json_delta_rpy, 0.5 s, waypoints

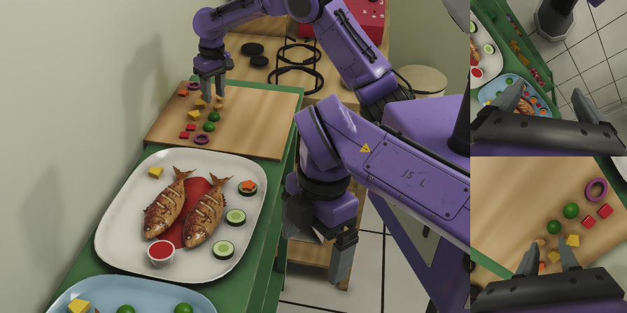R 386 -640 76, 0 1 -100, 87 49 0, 38. L 370 140 266, 0 0 -100, -37 93 0, 94. Base. Camera 589 638 844, -16 -78 -61, -98 21 0

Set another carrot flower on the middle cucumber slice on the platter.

{"right": {"position": {"x": 5.6, "y": -95.4, "z": -18.0}, "rotation": {"roll": -0.6, "pitch": -0.3, "yaw": 0.9}}, "left": {"position": {"x": 0.1, "y": -0.2, "z": 0.1}, "rotation": {"roll": 0.1, "pitch": 0.0, "yaw": 0.0}}}
